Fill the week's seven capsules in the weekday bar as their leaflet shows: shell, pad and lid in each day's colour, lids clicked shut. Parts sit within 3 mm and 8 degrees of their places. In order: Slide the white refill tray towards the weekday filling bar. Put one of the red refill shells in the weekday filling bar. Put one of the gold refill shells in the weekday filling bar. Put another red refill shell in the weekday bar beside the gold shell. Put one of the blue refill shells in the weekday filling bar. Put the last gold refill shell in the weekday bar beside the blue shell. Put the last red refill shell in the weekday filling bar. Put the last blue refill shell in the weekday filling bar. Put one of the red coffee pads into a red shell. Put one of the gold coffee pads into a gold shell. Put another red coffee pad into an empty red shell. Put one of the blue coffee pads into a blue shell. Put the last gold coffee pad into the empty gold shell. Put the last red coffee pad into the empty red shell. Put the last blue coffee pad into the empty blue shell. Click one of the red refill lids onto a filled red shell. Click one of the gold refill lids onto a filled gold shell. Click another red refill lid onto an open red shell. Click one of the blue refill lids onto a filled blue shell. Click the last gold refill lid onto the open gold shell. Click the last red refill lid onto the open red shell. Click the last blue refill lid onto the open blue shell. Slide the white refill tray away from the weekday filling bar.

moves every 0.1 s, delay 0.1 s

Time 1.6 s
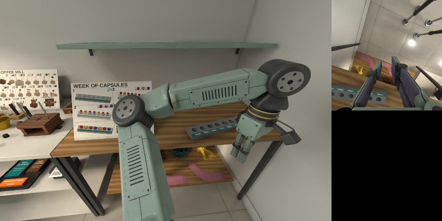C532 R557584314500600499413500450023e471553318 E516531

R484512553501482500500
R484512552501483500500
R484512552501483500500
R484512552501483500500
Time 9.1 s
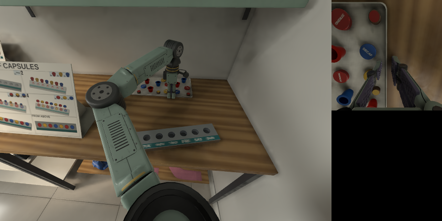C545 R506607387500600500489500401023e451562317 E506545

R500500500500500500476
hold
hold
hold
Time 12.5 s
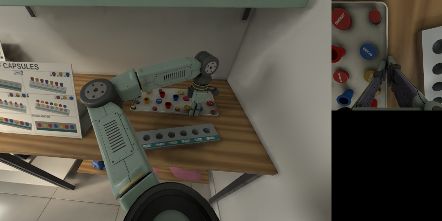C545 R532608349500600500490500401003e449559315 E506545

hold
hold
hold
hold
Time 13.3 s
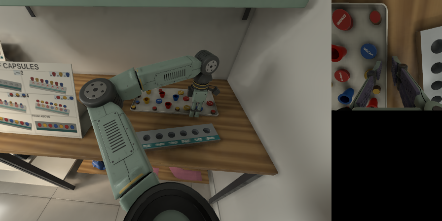C545 R532606349500600500490500401024e450558315 E506545

R500484500500500500523
R501483501
R504482508500498500500
R508483521500495500500
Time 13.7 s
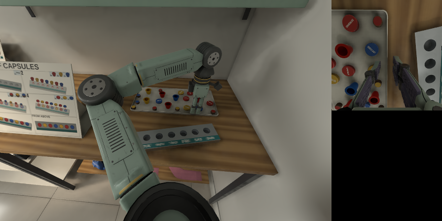C545 R533598350500600500491500400038e451554315 E506545

R513487532500492500500
R517493542500490500500
R517498543500490500500
R515501538501491500500
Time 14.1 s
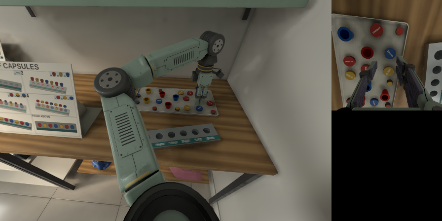C545 R539595366500600499503499400047e464552321 E506545

R511503530501493500500
R507504520501495500500
R504503511
R502502504
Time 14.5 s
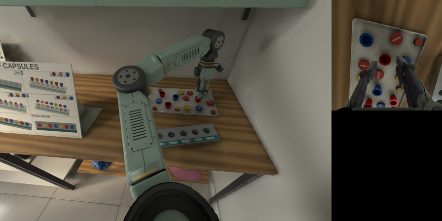C545 R543596375500600499511499401047e471553324 E506545

hold
hold
hold
R500504501
R500510501
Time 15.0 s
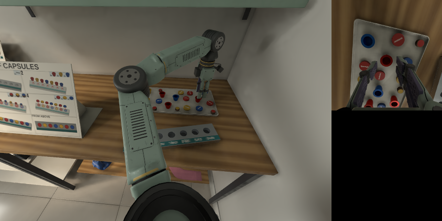C545 R543596375500600500511500401047e471553324 E506545

R500513500
R500512500
R500510500
R500508500
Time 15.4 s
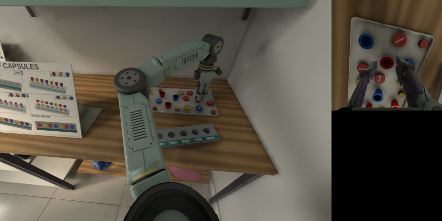C545 R543601375500600500511500401047e470556324 E506545

hold
R500502500
R500501500500500500460
R500501500500500500460
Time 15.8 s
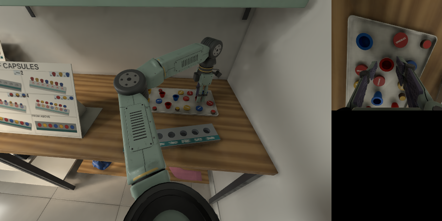C545 R543603375500600500511500401047e470556324 E506545

R500500500500500500460
R500500500500500500460
hold
hold
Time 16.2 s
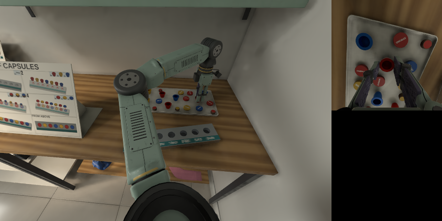C545 R543603375500600500511500401035e470556324 E506545

hold
hold
hold
hold
R500491500
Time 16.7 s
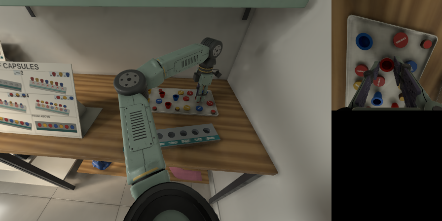C545 R543603375500600500511500401034e470556324 E506545

R498482498
R489473491
R479471483
R468478474500499500500
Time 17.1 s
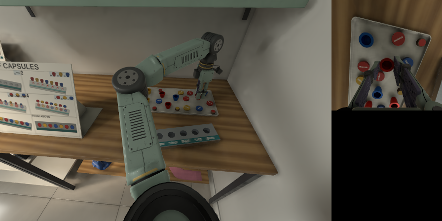C545 R540595373500600500511500401034e466551321 E506545

R461489467
R457497465
R457500465e456505473
R456501464
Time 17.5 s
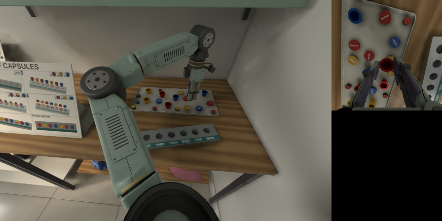C545 R524590360500600501512501401034e447550310 E506545

R456501464
R457500464
R457500464e464498457
R456500464e465493449
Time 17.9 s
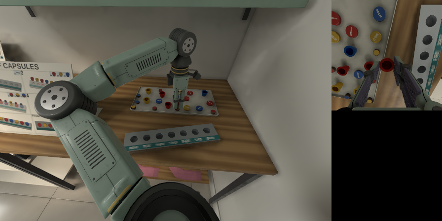C545 R505590345500600501512501401034e430552295 E506545

R455500463499499500500e468498448
R456500463e471504448
R457501464e476499443
R456501464e480499440
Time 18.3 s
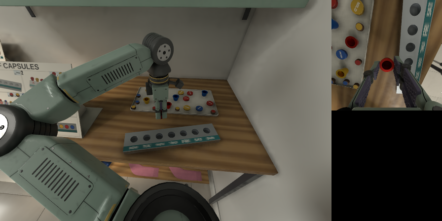C545 R487590330500600501513501401034e417551271 E506545

R457501464e485499438
R462502469e491498443
R467503473e494502452
R477504481e496506469
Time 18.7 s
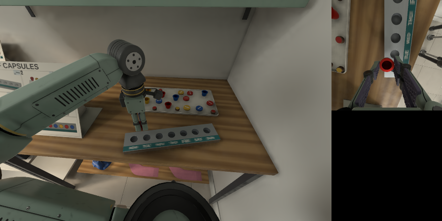C545 R469591316501600501513501401034e411552247 E506545

R485505488e499501478
R493503494e502496489
Re501497494
hold
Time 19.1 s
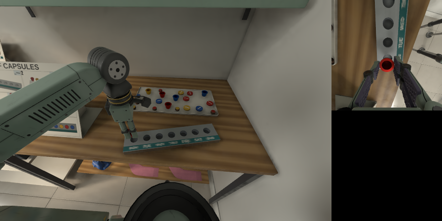C545 R464592312500600500513500401034e411552241 E506545

hold
R499508500
R499516499
R500520499500501500500
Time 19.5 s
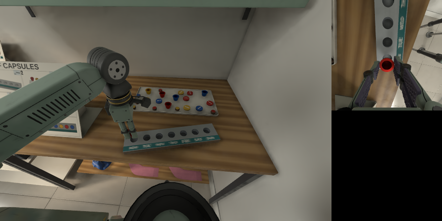C545 R464595312500600500513500401034e410554241 E506545

R500518500
R500515500
R500510500
R500506500
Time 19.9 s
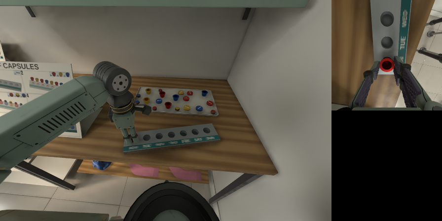C545 R464602311500600500512500401034e409557241 E506545

R500503500500500500512
hold
hold
hold
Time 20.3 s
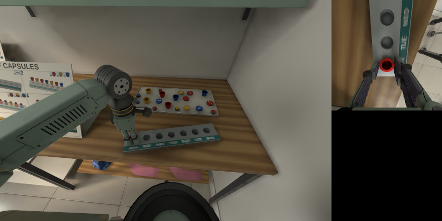C545 R464603311500600500512500401043e409557241 E506545

hold
hold
R500492501
R500483504
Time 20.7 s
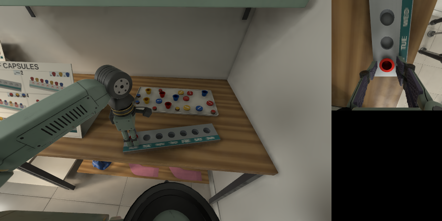C545 R464602311500600500512500401046e410557241 E506545

R502478516
R503479530
R505485543
R505493550
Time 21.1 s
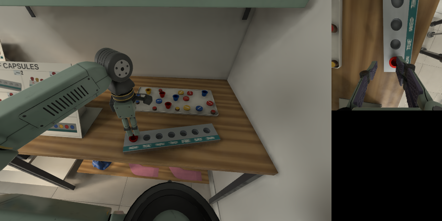C545 R465593323500600500512500401046e412551252 E506545

R506499553
R506500554
R506501553
R506501553
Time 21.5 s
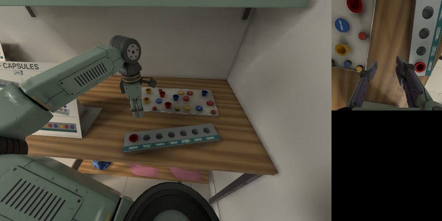C545 R468593345501600499512499401046e418549272 E506545

R506501553
R505502551
R505504546
R504505537
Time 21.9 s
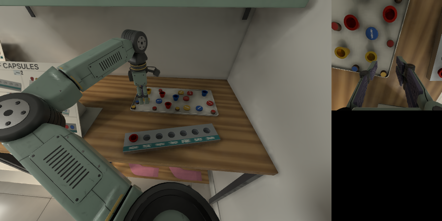C545 R471594366501600499512499401046e427550289 E506545

R503506526
R501507516
R500505507
hold
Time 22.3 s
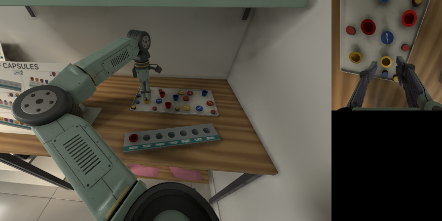C545 R472596373500600499512499401046e430551295 E506545

R500501500
hold
R500501500
R498505500
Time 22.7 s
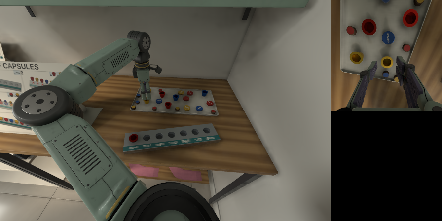C545 R472596374500600500512500401046e430551295 E506545

R497510499
R498512499
R499512499
R500510499
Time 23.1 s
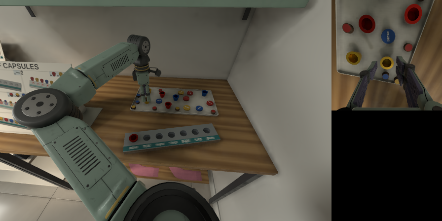C545 R471601373500600500512500401046e429553294 E506545

R499507500
R500504500
R500503500
hold
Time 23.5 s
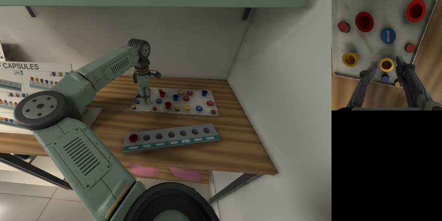C545 R471603373500600500512500401046e428554294 E506545

hold
R500500500500500500460
R500500500500500500460
R500500500500500500460
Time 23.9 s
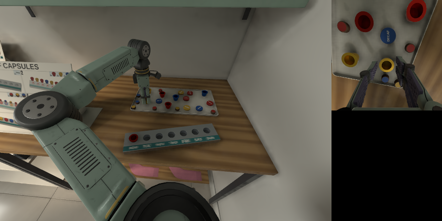C545 R471603373500600500512500401040e428555294 E506545

R500500500500500500460
hold
hold
hold
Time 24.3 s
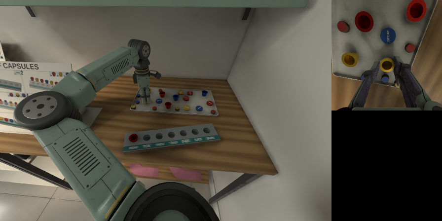C545 R471603373500600500512500401034e428555294 E506545

hold
hold
hold
R500492500
R500484498
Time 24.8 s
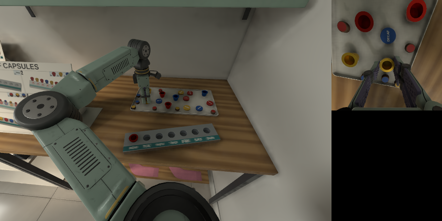C545 R471602373500600500512500401034e428554294 E506545

R502477487
R503476475
R504481462
R505490452
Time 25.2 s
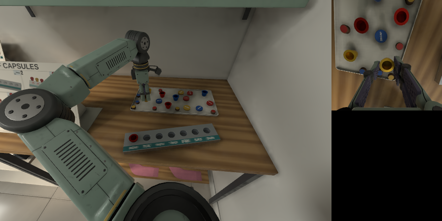C545 R472593363500600501512501401034e425549287 E506545

R506497449e484492464
R506499447
R506500448
R506501447
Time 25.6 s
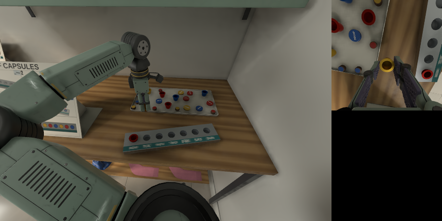C545 R474592342500600501512501401034e418547271 E506545

R506501448
R506501450
R505502456
R504503464
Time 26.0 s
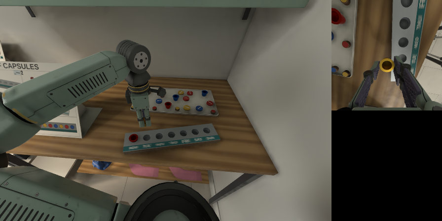C545 R476593321500600501512501401034e414548257 E506545

R503505473
R502505483
R501503492
hold
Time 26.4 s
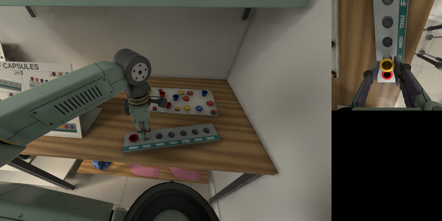C545 R476594313500600500512500401034e412549251 E506545

hold
R501507501
R501514501
R500516500
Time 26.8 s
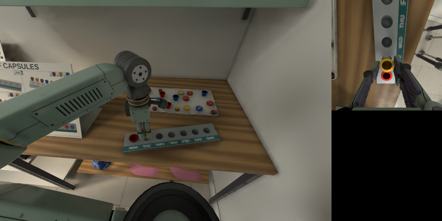C545 R477597313500600500512500401034e412550251 E506545

R500515500
R500512500
R500509500
R500505500
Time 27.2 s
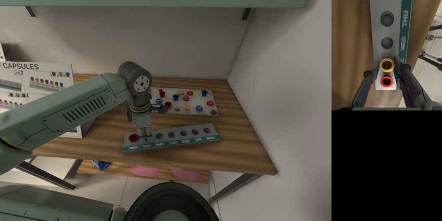C545 R477602313500600500512500401034e411553251 E506545

R500502500500500500512
hold
hold
hold
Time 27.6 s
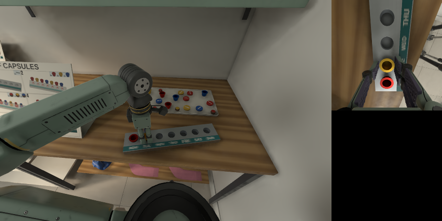C545 R477603313500600500512500401042e411553251 E506545

hold
R500500500
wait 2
R500491501
R502482504
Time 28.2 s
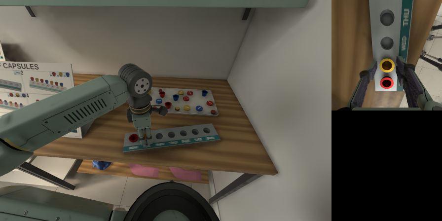C545 R477602313500600500512500401046e411553251 E506545

R508478517
R514479531e513479532
R520487543
R522495548
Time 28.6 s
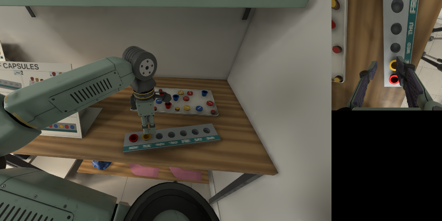C545 R482593325500600499512499401046e417545264 E506545

R523499549
R523500550e521504552
R523501550e521513552
R523502550e524511548
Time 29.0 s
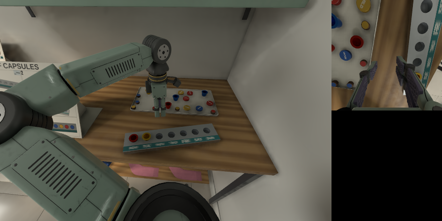C545 R492593345500600499512499401046e426546286 E506545

R521504544
R517505536
R512506527
R507507517
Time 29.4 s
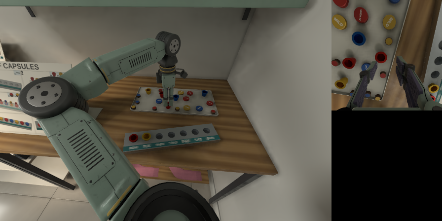C545 R500595361500600499512499401046e436547299 E506545

R503505508
hold
hold
hold
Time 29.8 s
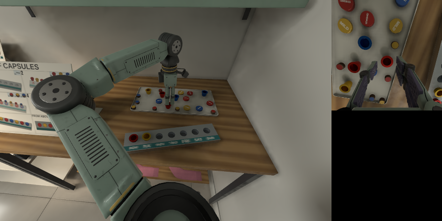C545 R501596363500600500512500401046e437548301 E506545

R499505499
R499511499
R499514499
R499512499
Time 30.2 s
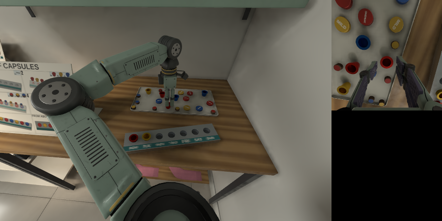C545 R501600363500600500512500401046e436550301 E506545

R499509499
R499507500
R500505501
hold
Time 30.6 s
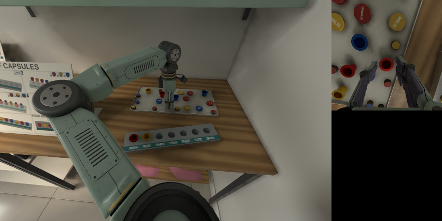C545 R500603363500600500512500401046e435551301 E506545

R500501500
R500500500500500500460
R500500500500500500460
R500500500500500500460
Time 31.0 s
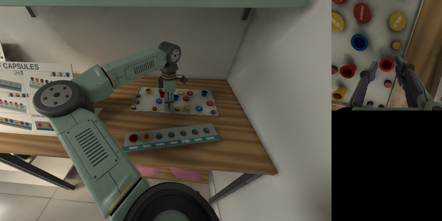C545 R500603363500600500512500401038e435551301 E506545

R500500500500500500461
hold
hold
hold
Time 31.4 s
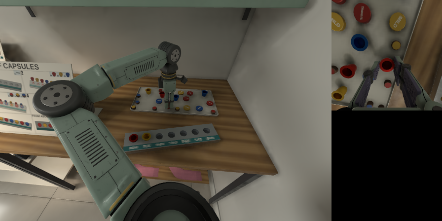C545 R500603363500600500512500401034e435551301 E506545

hold
R500493499
R499484497
R497477488
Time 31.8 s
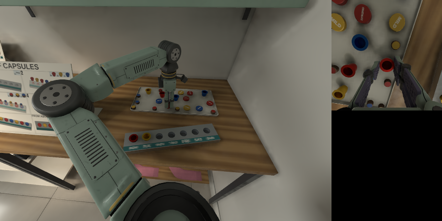C545 R500600362500600500512500401034e435550300 E506545

R495475476
R492482462
R490491453
R489497449
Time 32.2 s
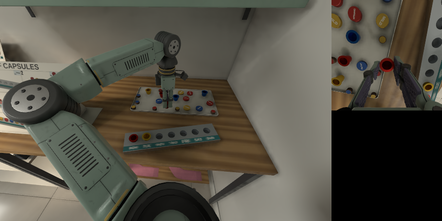C545 R498593350500600501512501401034e431546294 E506545

R490499449
R490500449
R490501450
R491503456
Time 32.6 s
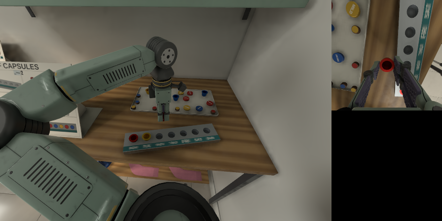C545 R492592327500600501512501401034e420547274 E506545

R492504463
R494504473
R497504483
R499504492
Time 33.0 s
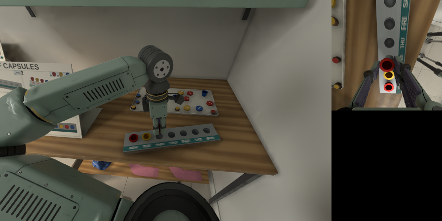C545 R490594315500600500512500401034e415549265 E506545

hold
hold
hold
R499506500
R499513501
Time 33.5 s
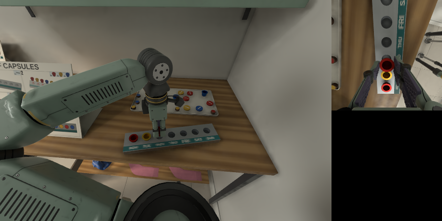C545 R490594314500600500512500401034e415550265 E506545

R499516501
R500515500
R500512500
R500509500
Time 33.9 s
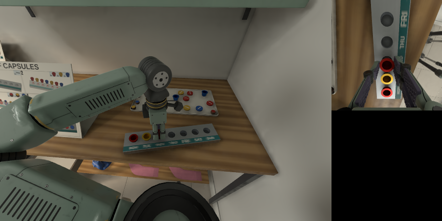C545 R489601314500600500512500401034e414552265 E506545

R500505500
R500503500500500501512
hold
R500501500500500500500
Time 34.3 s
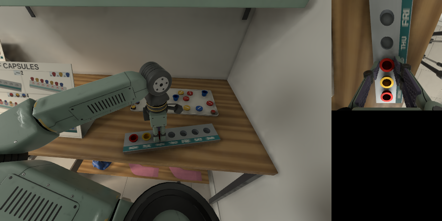C545 R489603314500600500512500401037e414553266 E506545

hold
hold
hold
R500490501
